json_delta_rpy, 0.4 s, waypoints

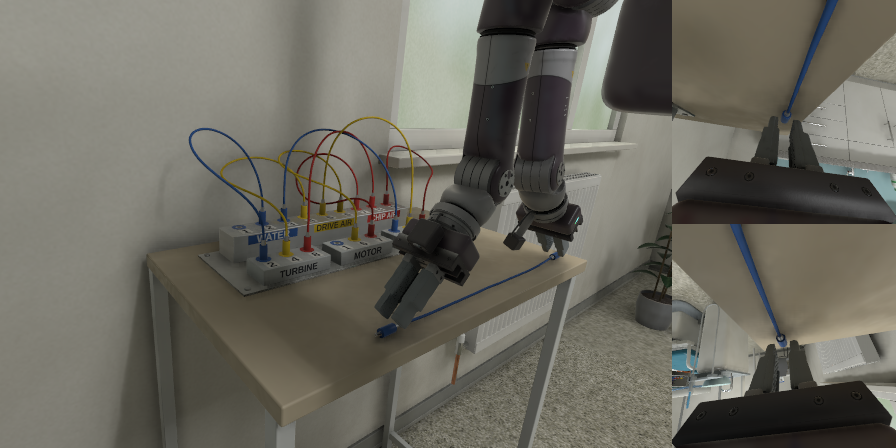R 316 -319 30, 3 -71 -71, 100 4 1, 18. L 311 148 31, -1 71 -70, -100 -1 0, 18. Base. Camera 10 507 284, 73 -62 -30, -63 -78 6

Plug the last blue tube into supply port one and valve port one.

{"right": {"position": {"x": -0.7, "y": 0.4, "z": -12.6}, "rotation": {"roll": 0.1, "pitch": 0.0, "yaw": 0.7}}, "left": {"position": {"x": 0.0, "y": 0.2, "z": -12.9}, "rotation": {"roll": -0.2, "pitch": -0.1, "yaw": 0.5}}, "base": {"forward": 0.2, "left": 0.6, "turn_left": 0.0}}
